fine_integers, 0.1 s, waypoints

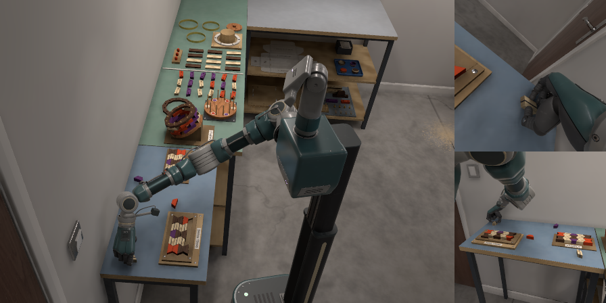R 648 24 12, 1 1 -100, 19 98 2, 7, tips 17 30 107, 18 60 109, 6 44 74, -10 40 66, -21 40 59. Base. Camera 570 1023 1433, -18 -72 -67, -98 20 5
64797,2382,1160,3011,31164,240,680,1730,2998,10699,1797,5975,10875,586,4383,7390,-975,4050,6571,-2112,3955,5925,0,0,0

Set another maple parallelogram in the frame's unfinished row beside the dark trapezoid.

64794,2394,2076,3007,31167,238,0,1828,3603,10334,1951,5333,10437,588,4387,7010,-974,4050,6197,-2112,3955,5726,-48,93,-3
